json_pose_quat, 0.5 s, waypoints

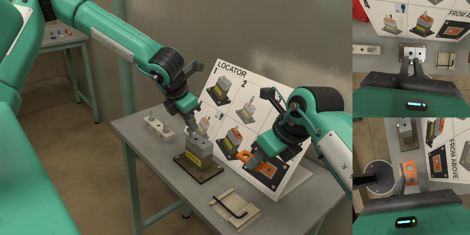R 581 -47 1019, 1 42 -91, 100 -3 -1, 34. L 568 176 1015, 38 -6 -92, -15 -99 0, 15. Base. Camera 125 -300 1442, 54 66 -53, 78 -63 0
{"right": {"position": [0.581, -0.047, 1.019], "rotation": [0.152, -0.703, -0.678, -0.152], "gripper": 0.034}, "left": {"position": [0.568, 0.176, 1.015], "rotation": [0.014, 0.978, -0.072, 0.196], "gripper": 0.015}, "base": [0.000, 0.000, 0.000]}

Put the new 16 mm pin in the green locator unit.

{"right": {"position": [0.581, -0.047, 1.018], "rotation": [0.146, -0.703, -0.679, -0.151], "gripper": 0.000}, "left": {"position": [0.591, 0.175, 1.005], "gripper": 0.000}}
